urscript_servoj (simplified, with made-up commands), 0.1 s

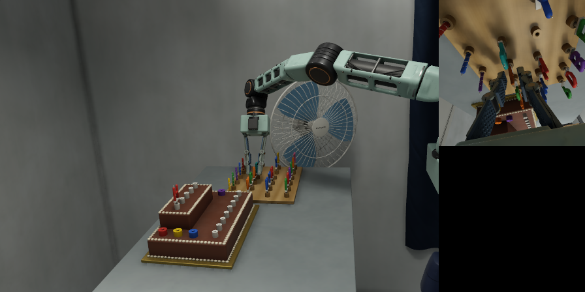R joints 17 73 -40 47 58 90 40, 609 -229 66, 0 44 -90, -100 -1 0, 24. Torso joints 441. Base. Camera 302 1108 539, 29 -92 -27, -96 -28 -8
servoj([0.2912, 1.2806, -0.6919, 0.8194, 1.0123, 1.5636, 0.6933])
rq_move(210)
set_torso([0.441])
set_base([0.000, 0.000, 0.0000])

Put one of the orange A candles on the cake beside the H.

servoj([0.2912, 1.2802, -0.6918, 0.8203, 1.0122, 1.5637, 0.6928])
rq_move(255)
